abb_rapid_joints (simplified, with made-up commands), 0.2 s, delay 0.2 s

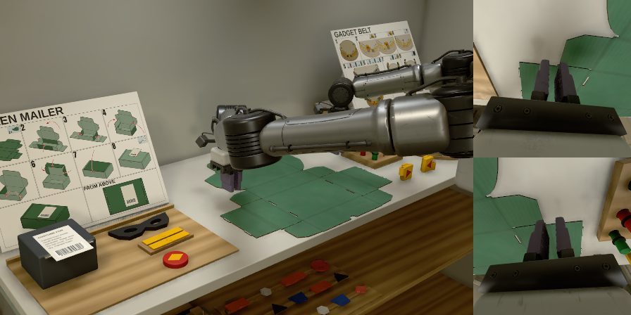R joints 77 26 -97 61 86 -74 36, 650 -207 63, 0 0 -100, 1 -100 0, 14. L joints 72 26 -87 63 78 -79 38, 644 198 60, -1 0 -100, 0 -100 0, 12. Torso joints 478. Base. Camera -373 1031 673, 71 -59 -38, -63 -77 2
T_ROB_R: MoveAbsJ [77.5,25.9,-96.5,61.5,86.0,-74.2,36.3], v10, fine, tool0;
T_ROB_R: g_MoveTo 14.2;
T_ROB_L: MoveAbsJ [72.4,25.7,-86.6,62.6,78.4,-79.4,37.6], v10, fine, tool0;
T_ROB_L: g_MoveTo 12.4;
Set_torso [478.1];
Set_base [0.0,0.0,0.0];

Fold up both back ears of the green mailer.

T_ROB_R: MoveAbsJ [76.5,25.1,-96.4,59.8,85.5,-73.2,35.6], v40, fine, tool0;
T_ROB_R: g_MoveTo 1.2;
T_ROB_L: MoveAbsJ [71.8,24.7,-86.6,60.2,77.9,-78.3,36.3], v50, fine, tool0;
T_ROB_L: g_MoveTo 0.4;
Set_base [-0.1,0.0,0.0];
